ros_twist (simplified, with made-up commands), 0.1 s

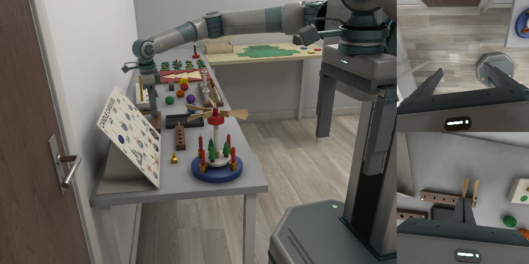R 675 -416 38, -6 1 -100, -14 -99 0, 2. L 414 441 260, 0 0 -100, 0 -100 0, 128. Base. Camera 766 892 541, -18 -89 -42, -97 22 -4

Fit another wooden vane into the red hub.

right_twist: {linear: {x: 0.007, y: 0.001, z: 0.079}, angular: {x: 0.00, y: 0.00, z: 0.00}}
right_gripper: {position: 0.000}
left_twist: {linear: {x: 0.000, y: 0.000, z: 0.000}, angular: {x: 0.00, y: 0.00, z: 0.00}}
left_gripper: {position: 0.128}
cmd_vel: {linear: {x: 0.000, y: 0.000}, angular: {z: 0.00}}
